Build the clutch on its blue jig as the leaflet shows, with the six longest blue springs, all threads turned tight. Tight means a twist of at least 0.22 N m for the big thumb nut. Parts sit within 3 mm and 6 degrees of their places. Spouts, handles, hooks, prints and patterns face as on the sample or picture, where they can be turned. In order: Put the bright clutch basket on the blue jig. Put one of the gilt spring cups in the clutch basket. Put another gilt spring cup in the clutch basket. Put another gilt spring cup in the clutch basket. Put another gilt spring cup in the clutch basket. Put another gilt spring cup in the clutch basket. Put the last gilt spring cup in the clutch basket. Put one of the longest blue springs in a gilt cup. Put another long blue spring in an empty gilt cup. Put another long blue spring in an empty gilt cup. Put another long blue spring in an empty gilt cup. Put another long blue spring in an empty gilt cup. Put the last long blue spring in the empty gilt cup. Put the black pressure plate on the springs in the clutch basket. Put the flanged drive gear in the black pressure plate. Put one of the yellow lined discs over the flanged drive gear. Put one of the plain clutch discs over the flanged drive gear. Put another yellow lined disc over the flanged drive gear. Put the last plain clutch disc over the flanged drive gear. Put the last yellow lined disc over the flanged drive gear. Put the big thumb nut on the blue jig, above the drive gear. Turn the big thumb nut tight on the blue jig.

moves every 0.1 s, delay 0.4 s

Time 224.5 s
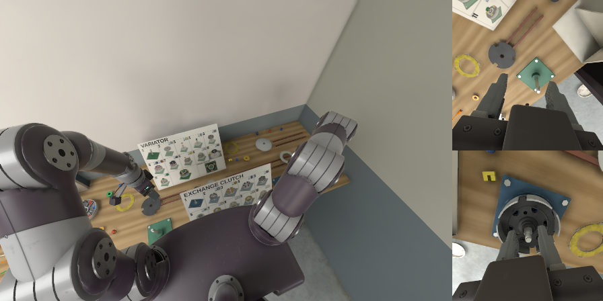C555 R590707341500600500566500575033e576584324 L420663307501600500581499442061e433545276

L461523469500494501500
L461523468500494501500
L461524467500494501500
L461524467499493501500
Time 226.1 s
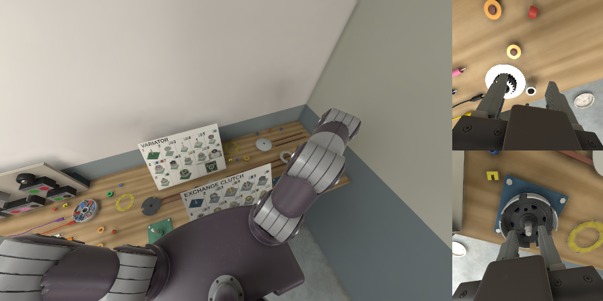C555 R591704341500600499566500575033e576580323 L351707252501600501598499478061e377585249

hold
hold
L500499500
hold
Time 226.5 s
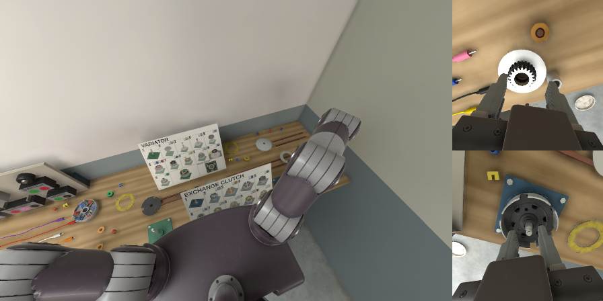C555 R591704341500600500566500575033e576580324 L344712246501600501598499482061e375592245

L499499500
R501500499
hold
hold
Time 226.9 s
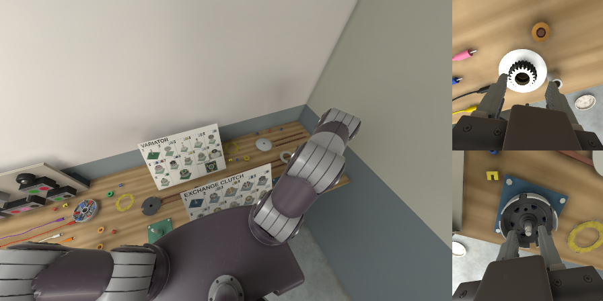C555 R591704341500600499566500575033e576580323 L343712246500600500598500482061e374592245

hold
L496508497
L493515495
L495516496
L498513499500500501500
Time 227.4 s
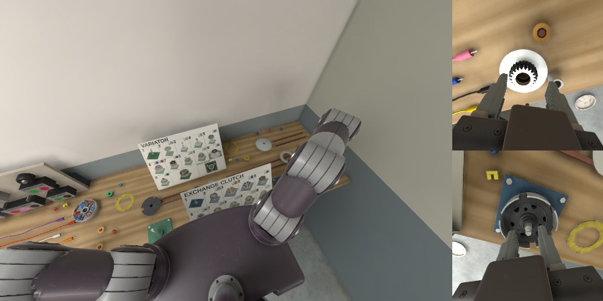C555 R591704341500600499566500575033e576580323 L343711246500600500598500482061e374592245

L500511500
L501509500
L500504499
L500501499
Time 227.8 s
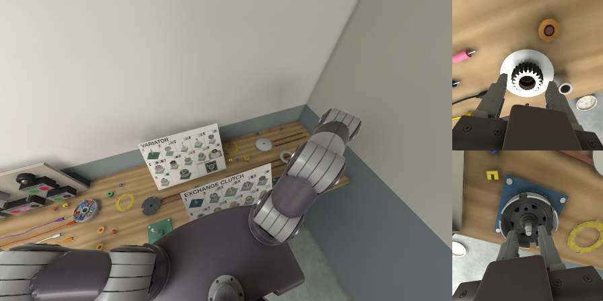C555 R591704341500600500566500575033e576580323 L341718245500600500598500482061e373599244

hold
L501499500500500500472
hold
hold
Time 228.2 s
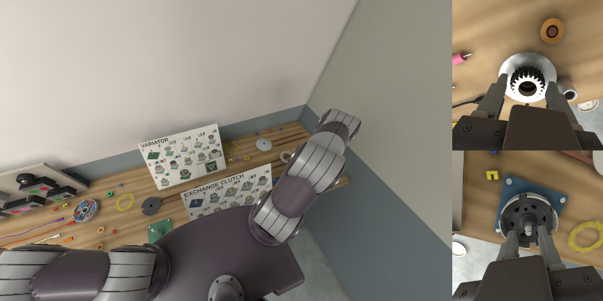C555 R591704341500600499566500575033e576580323 L341721245500600500598500482061e372601244

hold
hold
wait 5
R492491506500497501500 L501492499
R482483514500494501500 L501484499
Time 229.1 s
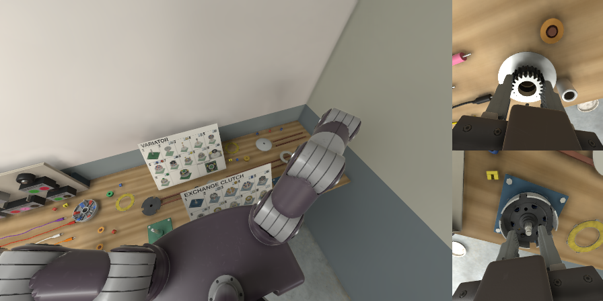C555 R591704341500600499566500575033e576580323 L341721245500600500598500482045e372601244

R471484522500492500500 L500477500
R463490528500491500500 L500472500
R461496531501490501500 L501471500
R460499532501489501500 L501472500
R461500531500489501500 L501483499
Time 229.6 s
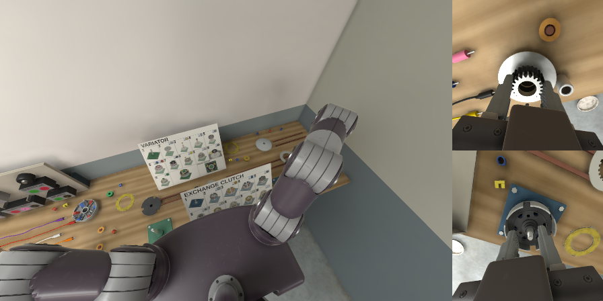C555 R583699347500600499560500580033e569576326 L341715245499600500598501482045e373596245

R460500531500490501500 L501493499
R459499531501490501500
R459499530501490501500
R460499531501489501500
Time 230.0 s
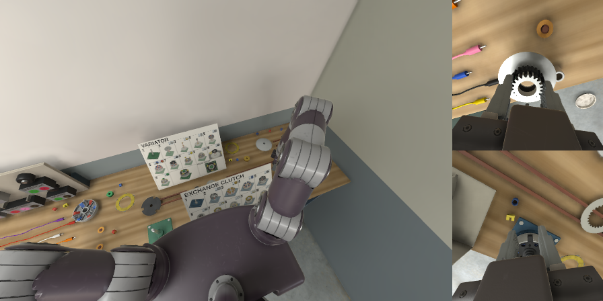C555 R568698359501600500548500588033e559576332 L341705245499600500598501482045e375588244

R460500531500489501500
R460500532500490501500
R460500531501490502500
R459503530501489502500
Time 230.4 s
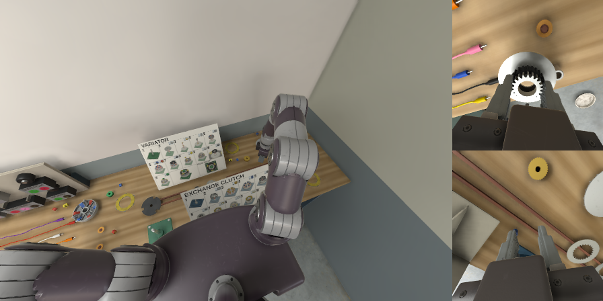C555 R550698373501600500534500594033e547578338 L342705245500600500598500482045e376587244

R459506529501489501500
R460513526501490501500
R463521521500490501500
R470526514500491501500
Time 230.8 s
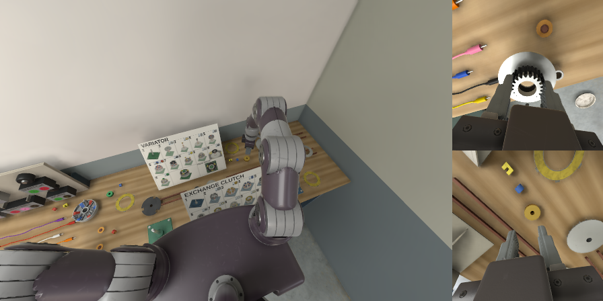C555 R530699388500600500516500599033e532586345 L342705244500600500598500482045e376587244

R479526507501493501500
R490516502
R498505500501499500500
L501498499
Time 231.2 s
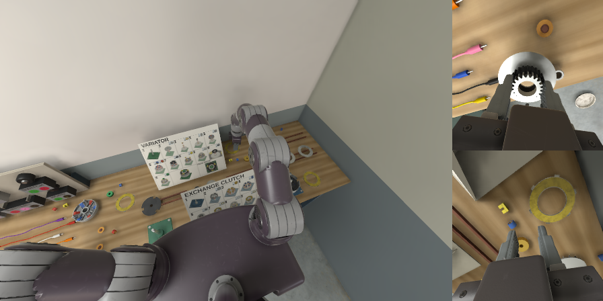C555 R515705397500600499503501600033e525596348 L342705244500600500598500482045e376586244

hold
hold
hold
R502499500
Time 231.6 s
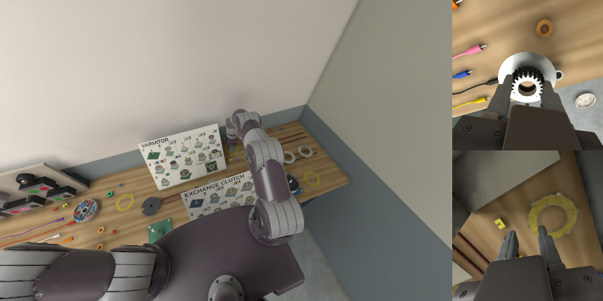C555 R511711398500600499498501600033e521604349 L342705244500600500598500482045e376586244

R503499500
hold
hold
hold
R500509502500506500500
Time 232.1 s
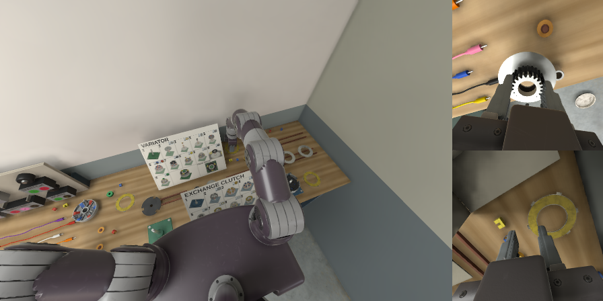C555 R511711398500600500498500600033e521604349 L342705244500600500598500482045e376587244

R499518504500513500500
R499523505501516500500
R499522506501517500500
R499519504501514500500
R500516502501510501500
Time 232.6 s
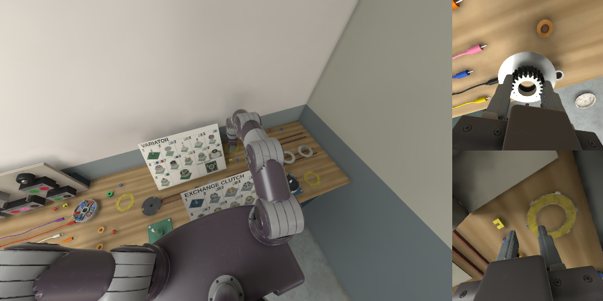C555 R511714399500600500505500600033e521609350 L342705245500600500598500482045e376587244

R501513501501506501500
R502511499
R501505500500500500500
hold
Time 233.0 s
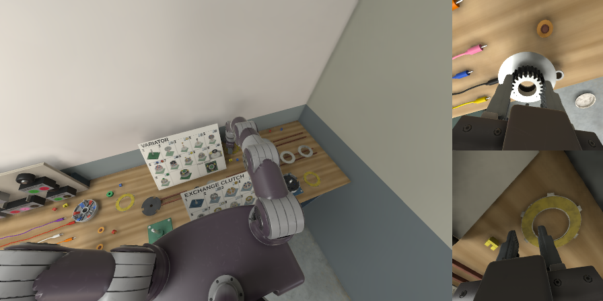C555 R510723401501600500525500597033e520618350 L342705244500600500598500482045e376587244

R501500499
R501500499500500500477
hold
hold
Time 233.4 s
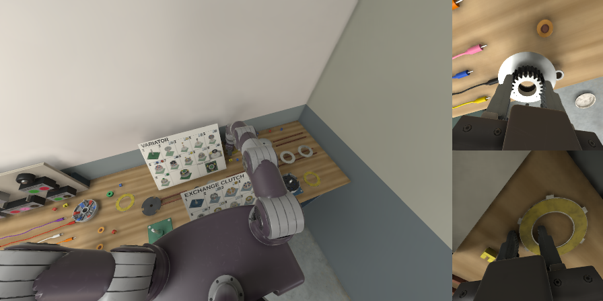C555 R510727401500600500530500595033e521623350 L342705244500600500598500482045e376587244

hold
hold
hold
R501492500 L501498500500498500500
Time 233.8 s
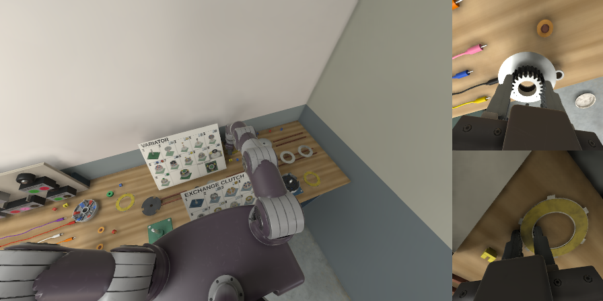C555 R510727401500600500530500595021e520624350 L342705245500600500598500482045e376587244

R501484500 L501497500500496500500
R502476499 L501497499501497500500
R503472496
R506470487
R509472477
R512482466
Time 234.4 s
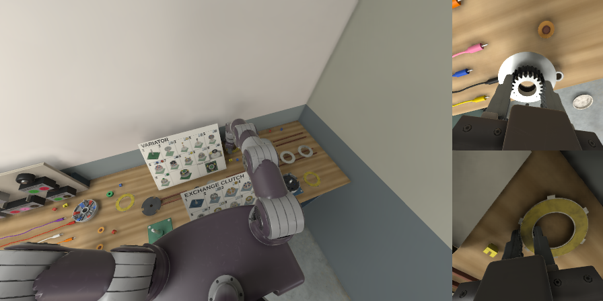C555 R510721401500600501530499595021e520617350 L341705244500600500599500486045e376587243

R513492457
R513497454
R512498455
R511498460
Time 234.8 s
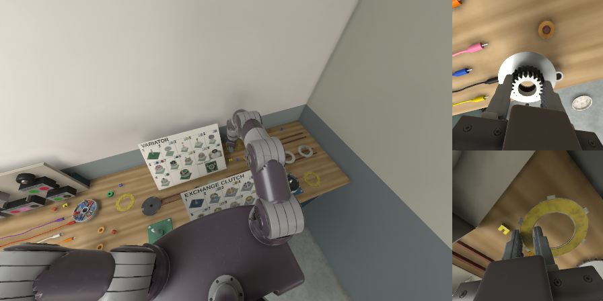C555 R512711395500600501530499595021e521603349 L341705244500600501599500486045e376587243

R509498468
R506499482
R503500494
hold
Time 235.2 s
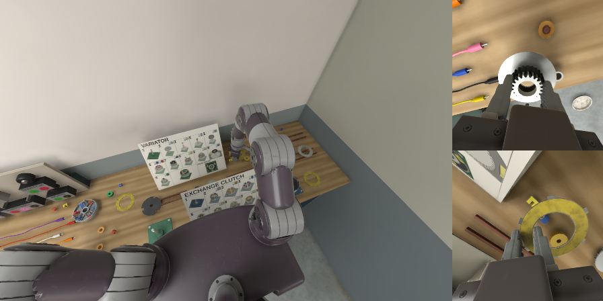C555 R517709374500600501530499595021e523589342 L341705245500600501599500486045e376587244

hold
hold
hold
R501499499 L502498499
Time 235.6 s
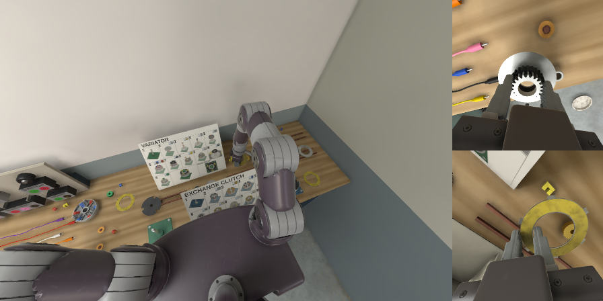C555 R518709369500600500530500595021e524587341 L341705245500600501599500486045e376587244

R501499499 L503498499
R501499499
hold
hold
B499498500
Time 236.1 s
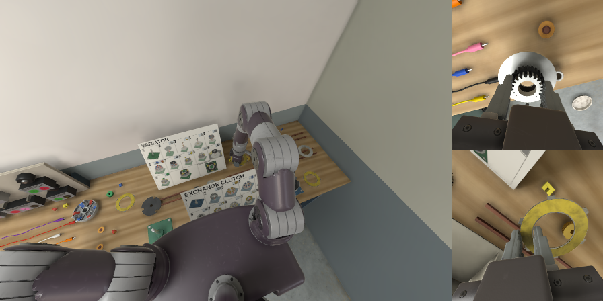C555 R518709369500600500530500595021e524587341 L342705245500600501599500486045e376587244

B497492500
B495484500
B492476500
B489468500
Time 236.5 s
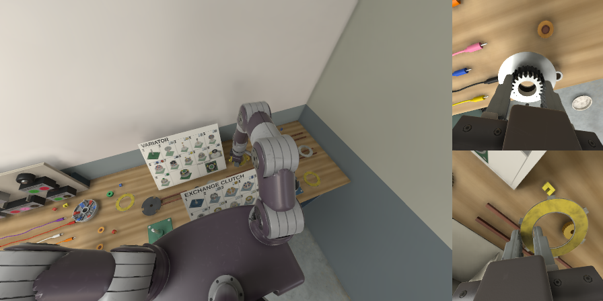C555 R519709369500600500530500595021e524587341 L342705244500600501599500486045e377586244

B487461500
B485455500
B483449500
B482444500
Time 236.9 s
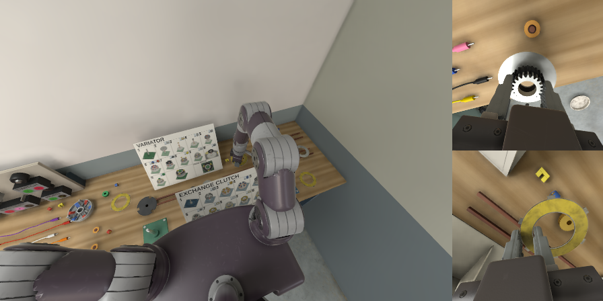C555 R520709369500600500530500595021e524587341 L343705244500600501599500486045e376586244

B480440500
B479438500
L501498499 B478436500
B478435500
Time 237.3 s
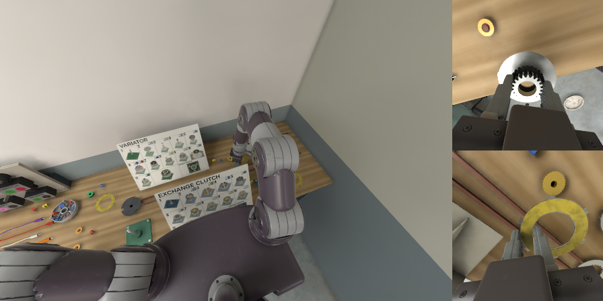C555 R519709369500600500530500595021e525587341 L343705245500600501599500486045e377586244

B479436499
B479437499
B480439500
B481442500
